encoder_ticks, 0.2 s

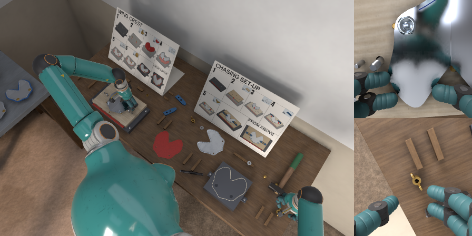R joints 89 81 -82 98 97 -78 -47, 479 -349 109, 0 0 -100, 11 99 0, 34, tips 0 -26 145, 12 25 146, -12 25 146. L joints 63 121 -88 126 -85 46 113, 252 489 47, 4 -2 -100, -8 100 -3, 39, tips 0 29 130, 12 -32 133, -12 -24 130. Torso joints 468. Base. Camera 32 -259 1266, 26 39 -88, 80 -60 -2
3059,2964,1119,3166,3157,1166,1509,34,0,-26,145,12,25,146,-12,25,146,2761,3430,1046,3484,1079,2574,3329,39,0,29,130,12,-32,133,-12,-24,130,468,0,0,2048

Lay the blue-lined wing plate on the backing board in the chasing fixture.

3059,2964,1119,3166,3157,1166,1509,34,0,-26,146,12,25,147,-12,25,147,2757,3424,1043,3481,1072,2568,3335,29,0,24,128,12,-23,130,-12,-23,130,468,0,0,2048
